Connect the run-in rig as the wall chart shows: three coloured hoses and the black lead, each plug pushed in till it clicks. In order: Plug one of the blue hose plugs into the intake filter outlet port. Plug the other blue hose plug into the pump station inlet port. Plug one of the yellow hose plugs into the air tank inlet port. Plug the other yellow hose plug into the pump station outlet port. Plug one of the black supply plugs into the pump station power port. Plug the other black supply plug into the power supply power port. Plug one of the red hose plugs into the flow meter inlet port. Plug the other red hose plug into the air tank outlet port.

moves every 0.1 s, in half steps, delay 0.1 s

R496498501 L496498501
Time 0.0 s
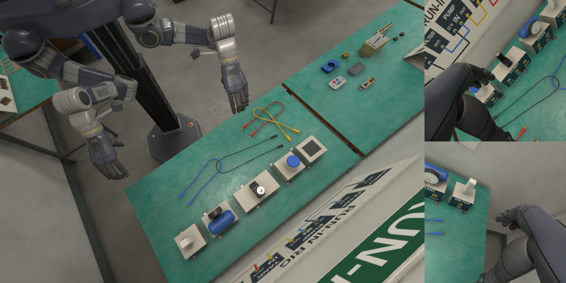C567 R404652298500600500528500404096t515488623i521606624m504606625r487607622l472604602e389654377 L500655357500600500472500596096t515512623i521394624m504394625r487393622l472396602e487655439

B503498504
B512492514
B525484527
B536477539
B544472549
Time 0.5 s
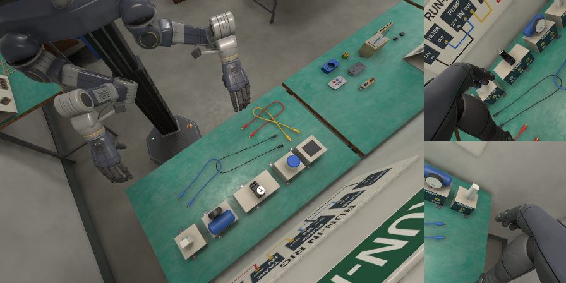C567 R409651294500600499534500406096t515488623i521606624m504606625r487607622l472604602e389654372 L501654358499600499466500594096t515512623i521394624m504394625r487393622l472396602e485655437

B549469554
B551469556
B550470555
B545473550
B537477542
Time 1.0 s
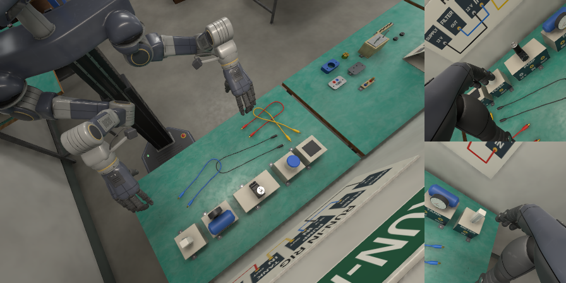C567 R428652272500600500552500415096t515488623i521606624m504606625r487607622l472604602e392654347 L505655354500600500448500585096t515512623i521394624m504394625r487393622l472396602e473655431

B526484530
B514491517
R495496509
hold
hold
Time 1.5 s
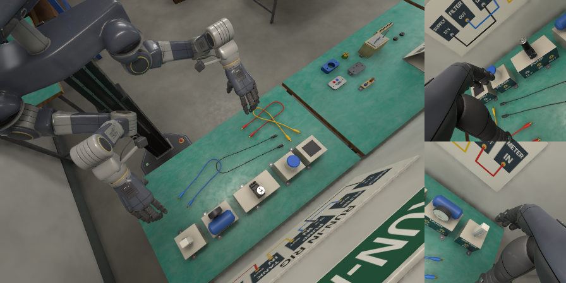C567 R436652266500600500559500419096t515488623i521606624m504606625r487607622l472604602e396654336 L507655354500600500441500581096t515512623i521394624m504394625r487393622l472396602e467655427

hold
hold
hold
hold
hold
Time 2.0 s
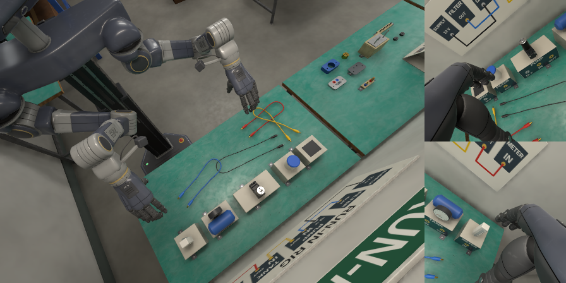C567 R436652266500600500559500419096t515488623i521606624m504606625r487607622l472604602e396654336 L507655354500600500441500581096t515512623i521394624m504394625r487393622l472396602e468655427

hold
hold
R497502499 L497502499
R497512497e501512497 L497510497e502512499
R496526500e502526499 L497524499e502526499
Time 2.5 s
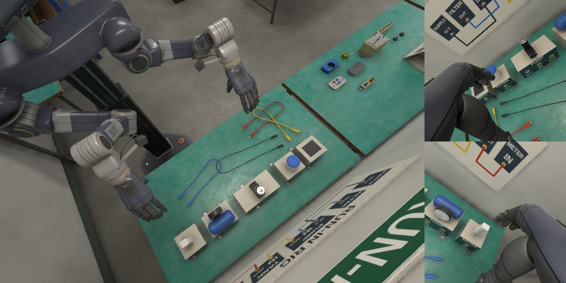C567 R436652267500600500559500419096t515488623i521606624m504606625r487607622l472604602e396654336 L507655354500600500441500581096t515512623i521394624m504394625r487393622l472396602e467655427

R496538501e500538500 L496538501e500540500
R498548501e498546501 L496548501e497548499
R496554501e496552501 L496552501e496552500
R496546501e498546501 L496546501e499546498
R496542501e499542498 L496542500e499544498
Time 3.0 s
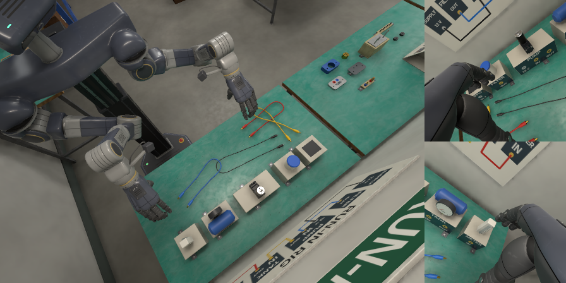C567 R436665267500600500559500419096t515488623i521606624m504606625r487607622l472604602e395665337 L507668354500600500441500581096t515512623i521394624m504394625r487393622l472396602e467666427

R496540501e499540498 L497538499e501540497
R496538500e502538499 L498536501e502538499
R498536501e502538499 L498536501e502538499
R498538501e502540499 L496538501e500540500
R496540501e499540498 L496538501e500542500
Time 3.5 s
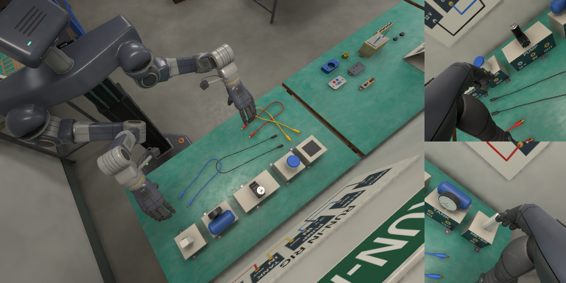C567 R436676267500600500559500419096t515488623i521606624m504606625r487607622l472604602e395676337 L507679354500600500441500581096t515512623i521394624m504394625r487393622l472396602e467678427

R496534500e502536499 L496534500e504536499
R496522500e506526498 L496522500e508526499
hold
hold
hold
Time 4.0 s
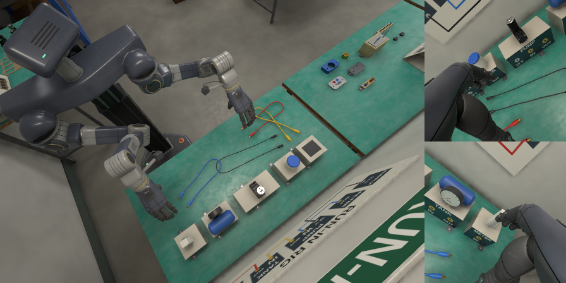C567 R436682267500600500559500419096t515488623i521606624m504606625r487607622l472604602e396684336 L507685354500600500441500581096t515512623i521394624m504394625r487393622l472396602e468686427

hold
R498500501 L498500501
hold
Li499500500m500508500r500502501
Li497500500m500530494r500525500l501510505
Li495500500m501553474r501555484l504540505
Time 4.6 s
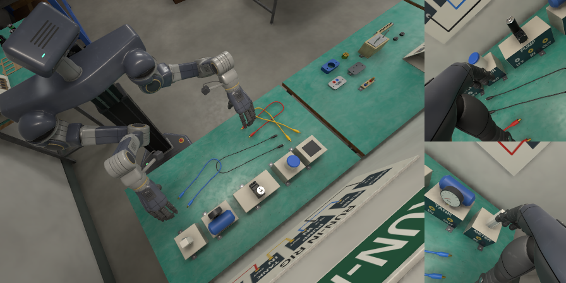C567 R436682267500600500559500419096t515488623i521606624m504606625r487607622l472604602e396684336 L507685354500600500441500581096t515512623i521394624m504395625r487393622l472396602e468686427

Li495500500m502553453r502561458l507563484
Lm502532456r502541445l506553458
Lm501511473r501515460l503526456
Ll501504471
Lr501500496
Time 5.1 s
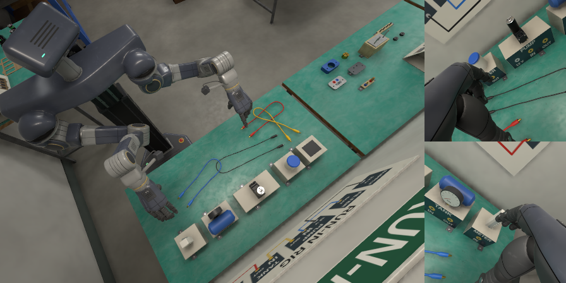C567 R436682267500600500559500419096t515488623i521606624m504606625r487607622l472604602e396684336 L507685354500600500441500581072t515512623i515395624m506456577r489460571l479462571e468686427

hold
Rm500498500 Ll500500498
Ri498500500m500481499r500489501l500498501 Lr500499499
Ri496500500m500456485r500458494l502476507
Ri495500500m502444462r502436467l506446496
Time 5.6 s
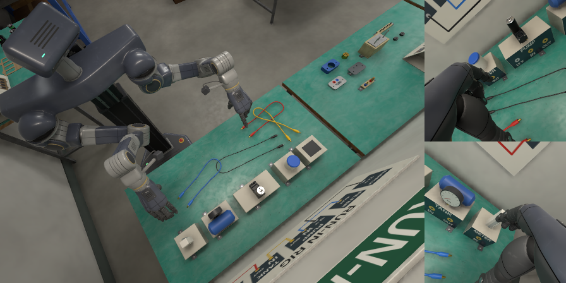C567 R436682267500600500559500419096t515488623i520606624m504596625r487601622l472603603e396684336 L507685354500600500441500581072t515512623i515395624m506457575r490460566l478461560e468686427

Ri496500500m502457456r503447447l507438468
Rm502480467r502475452l504460454
Rl502486464
Rm500498493r500500493
Rm500500495r500500498l501500497
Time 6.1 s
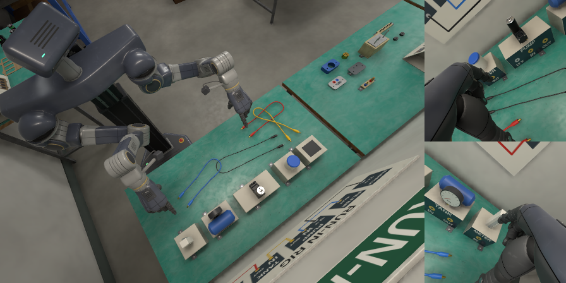C567 R436682267500600500559500419072t515488623i515605624m506543578r490540568l478538565e396684336 L507685354500600500441500581072t515512623i515395624m506457575r490460566l478461560e468686427

Rl501500498
Rr500500499l501500498
hold
Rl500500498
hold
hold
Rl500501499
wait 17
R481500495501504497500t500507502i500488502 L487504490t500493502i500513502
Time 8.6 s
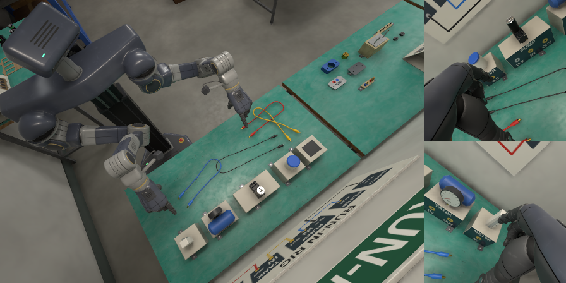C567 R436682267500600500559500419072t515488623i515605624m506544574r490540566l478539560e396684336 L507685354500600500441500581072t515512623i515395624m506457575r490460566l478461560e467686427

R461504488500508496500t500512501i500483499 L477514475499498503500t500488501i500517498
R432506475502512493500t500511501i500485497 L460526453495496504500t500489501i500516497
R409508465503516492500t500510499i500488489 L447538437493494505500t500490499i500512487
R396510459503520490500t500509495i501488484 L442544428494492507500t500491495i501512485
R393512458503522490500t500511489i501489487e496514478 L438546425492492507500t500489488i501511487e499532464
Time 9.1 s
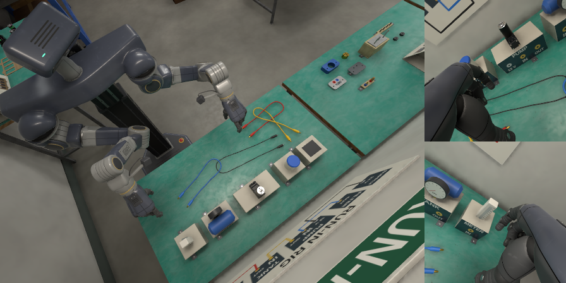C567 R423684262505600501551499414050t515500624i516586621m506544574r490540566l478539560e394688334 L500691345497600497439500579049t515500624i515414620m506457575r490460566l478461560e467691423

R395512457503522490500t501512483i501490492e500506472 L436546424492492507500t500488484i501510494e496532463
R397510457503520490500t501510486i501491498e501502463 L438546424492492507500t501490486i501509498e496534457
R396510455503520490500t501511492i501495500e501500452 L438546424492494507500t501489492i501505500e494534453
R396512453503522490500t500511497i500495500e500496446 L438546424492494507500t501490497i500504500e492534452
R396512453503522490500t499503499i500496499e500492440 L438546424492492507500t500497499i501504499m500500499e491532450
